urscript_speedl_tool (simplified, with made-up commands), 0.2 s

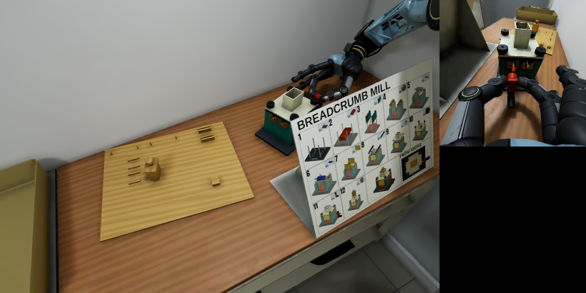R 303 552 714, -71 41 -58, -64 -3 76, 14, tips 0 -20 175, 30 95 176, 0 17 177, -30 95 176. Base. Camera 653, -6 74 67, 100 8 0

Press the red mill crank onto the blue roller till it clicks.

speedl(in_tool([-0.004, 0.000, 0.010, 0.00, 0.00, 0.00]), a=5)
rq_move(255)
set_thumb([0.000, 0.000, 0.000])
set_index([0.000, 0.000, 0.000])
set_middle([0.000, 0.000, 0.000])
set_ring([0.000, 0.000, 0.000])
set_base([0.000, 0.000, 0.00])
